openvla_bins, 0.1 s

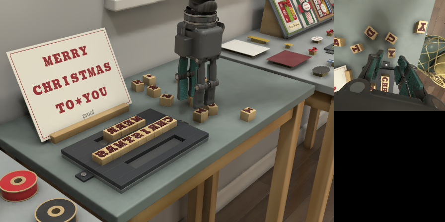R 60 -36 895, -2 89 45, 59 38 -72, 39. Camera 1195, 2 -89 -45

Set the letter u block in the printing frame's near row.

139 124 135 128 139 134 89
